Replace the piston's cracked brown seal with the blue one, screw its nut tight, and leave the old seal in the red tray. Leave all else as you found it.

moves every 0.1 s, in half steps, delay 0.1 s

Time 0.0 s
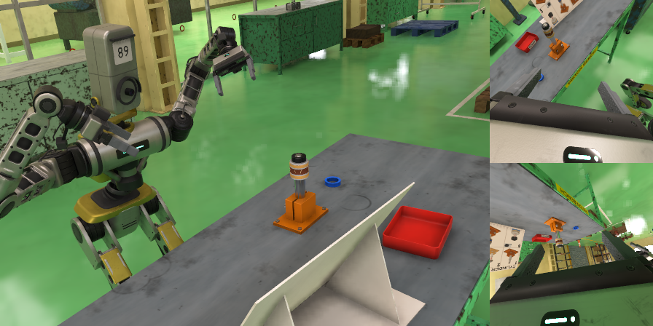C524 R417594514569566530462497593110e333613489 L481586607515562423409539514110e439590702

hold
R500496500 L500496500
R500484500e500484500 L500484500e500484500
R500470500e500470500 L500470500e500470500
R500458500e502460500 L500458500e500460500
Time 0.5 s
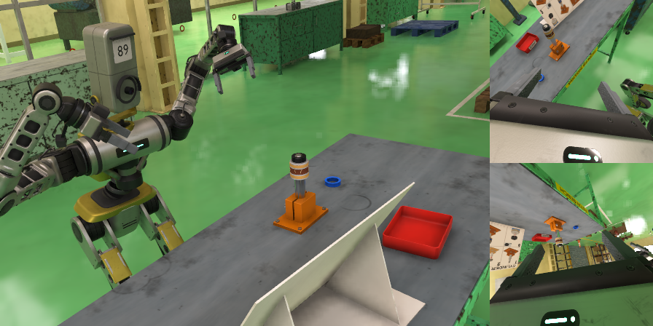C524 R417590514569566530462497593110e334609489 L481583607515562423409539514110e439587702

R500450500e504454500 L500450500e500454496
R500452500e502454500 L500454500e500456498
R500458500e502458500 L500458500e500458500
R500460500e500460500 L500460500e500460500
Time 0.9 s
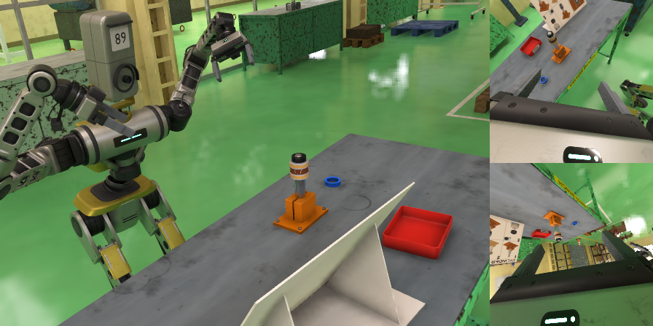C524 R417581514569566530462497593110e334602489 L481574607515562423409539514110e439579701

R500462500e500460500 L500460500e500460500
R500462500e498462500 L500462500e500462500
R500464500e498464500 L500464500e500464500
R500464500e500464500 L500464500e500464500
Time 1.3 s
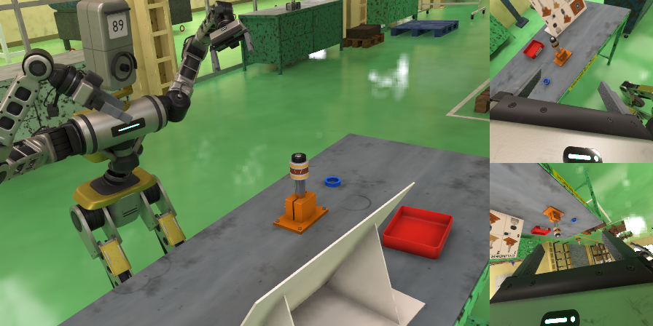C524 R417572514569566530462497593110e334593489 L481565607515562423409539514110e439570701

R500464500e500464500 L500462500e500462500
R500464500e500464500 L500464500e500462502
R500470500e494466500 L500472500e500466504
R500484500e492478500 L500484500e500478504
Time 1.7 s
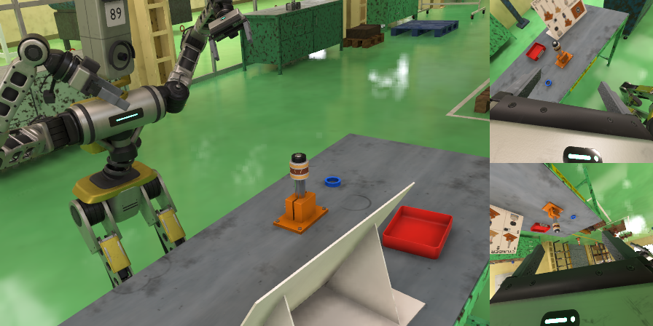C524 R417564514569566530462497593110e334583489 L481556607515562423409539514110e439560701

L500496500
hold
hold
hold
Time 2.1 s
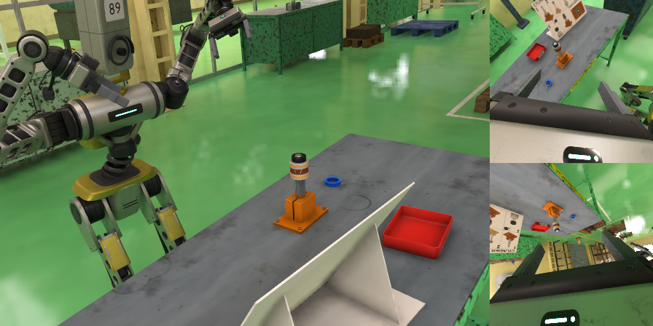C524 R417563513569566530462497593110e333582489 L481556607515562423409539514110e439559702

hold
B504500503
B514500510
B528500519
B542501527
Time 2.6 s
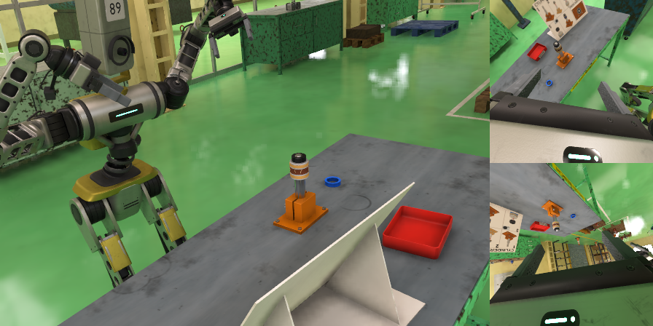C524 R421563512568566532460497592110e341582484 L483555607517562423409540512110e441559699

B552502533
B557502537
L502500502 B559502539
B558502539
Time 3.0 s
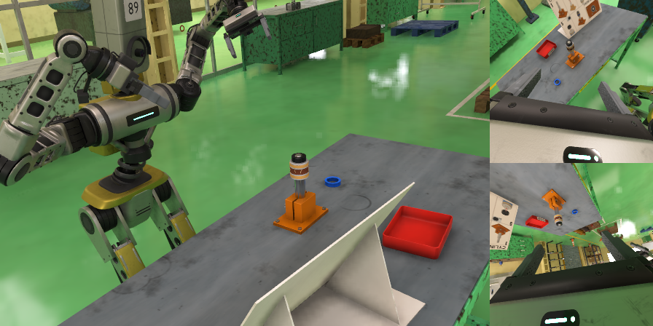C524 R444563502565566538452497588110e364582469 L497556603523562425408539504110e446559692

B553502535
B544501529
R498498502 B532501522
L496498500 B519501514
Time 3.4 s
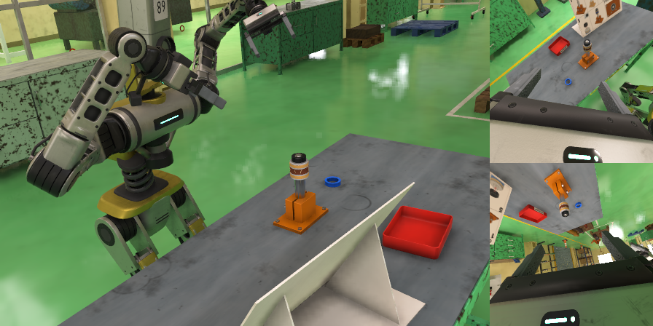C524 R473563494560566544443497582110e396582453 L515556600531562428408539494110e454559683

R496498502
hold
hold
hold
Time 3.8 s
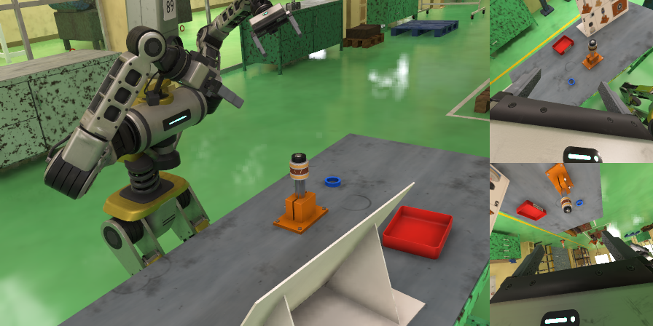C524 R478563494559566546441497581110e403582450 L518555600533562429408539492110e455559682

hold
hold
hold
hold
L506506500500498502500
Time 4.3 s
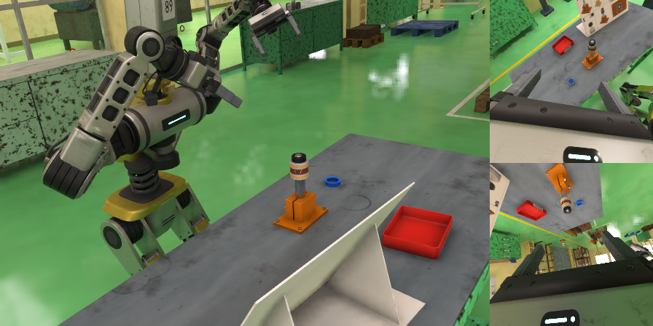C524 R479563493559566546441497581110e403582450 L518556600533562429408539492110e455559682

L514520498500496506500e518508504
L526538496502496510500e534518508
L536554494502494512500e548524508
L542568488502490516500e558530508
